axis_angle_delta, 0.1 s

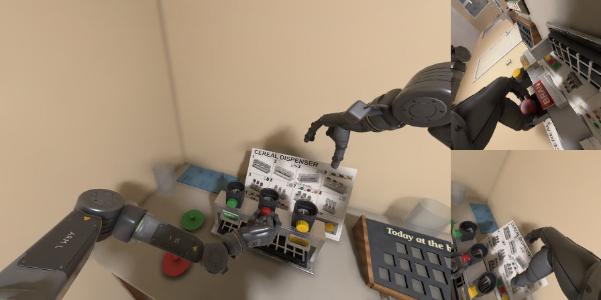R 489 -193 440, 17 5 -98, 92 36 17, 89, tips 15 -6 125, 24 98 126, 6 99 126, -10 40 66, -22 39 59. L 456 -75 189, 97 -24 -3, 24 97 0, 26, tips 14 -25 124, 24 -65 125, 6 -67 125, -10 -43 56, -22 -42 51. Base. Head 8 32. Camera 83 12 677, 84 11 -54, 13 -99 0

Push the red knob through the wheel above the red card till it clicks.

right position: 0.2 -0.1 -0.1; rotation: 0.70 0.69 -0.21 0.1; thumb: 0.0 0.0 0.0; index: 0.0 0.1 0.0; middle: 0.0 0.1 0.0; ring: 0.0 0.0 0.0; little: 0.0 0.0 0.0
left position: -0.4 0.2 -0.3; rotation: -0.16 -0.99 0.00 1.5; gripper: 1.1; thumb: 0.5 -4.0 -1.8; index: -0.3 1.7 -0.5; middle: 0.0 2.0 -0.9; ring: 0.0 0.0 0.0; little: 0.1 0.0 0.0
base: 0.0 0.0 0.0
